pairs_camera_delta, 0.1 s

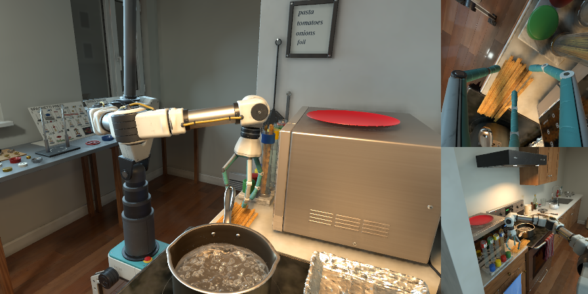R 68 166 900, -11 97 22, 91 19 -38, 74, tips 0 -43 200, 38 22 199, -37 21 199. Base. Camera 1384, 2 -96 -29

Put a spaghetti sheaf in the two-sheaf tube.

position x=-2 y=+3 z=+2 grip=+1 thumb thumb_x=+0 thumb_y=+0 thumb_z=+0 index index_x=+0 index_y=+0 index_z=+0 middle middle_x=+0 middle_y=+0 middle_z=+0 | base forward=+0 left=+0 turn_left=+0.0
